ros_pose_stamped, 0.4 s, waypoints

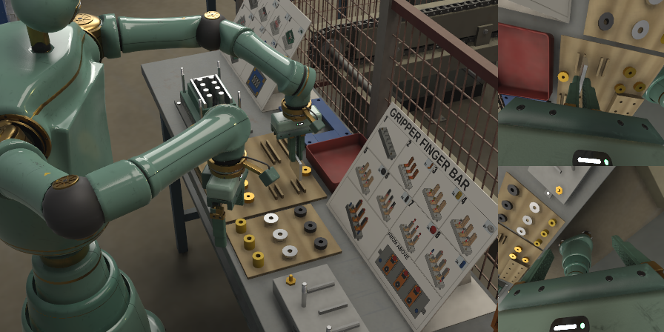R 472 -246 219, -1 0 -100, -17 -99 1, 110. L 587 127 97, 1 0 -100, -92 -38 -1, 7. Base. Camera 607 -1144 1041, -8 79 -61, 100 9 -2
right_pose: {position: {x: 0.4721, y: -0.2459, z: 0.2193}, orientation: {x: 0.996, y: -0.087, z: -0.003, w: 0.003}}
right_gripper: {position: 0.1100}
left_pose: {position: {x: 0.5870, y: 0.1274, z: 0.0971}, orientation: {x: -0.831, y: 0.556, z: -0.006, w: 0.001}}
left_gripper: {position: 0.0075}
base: {forward: 0.0000, left: 0.0000, turn_left: 0.000}

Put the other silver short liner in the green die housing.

right_pose: {position: {x: 0.4715, y: -0.2455, z: 0.2196}, orientation: {x: 0.996, y: -0.087, z: -0.002, w: 0.003}}
left_pose: {position: {x: 0.5355, y: 0.1648, z: 0.1556}, orientation: {x: -0.746, y: 0.666, z: -0.003, w: 0.000}}
left_gripper: {position: 0.0004}
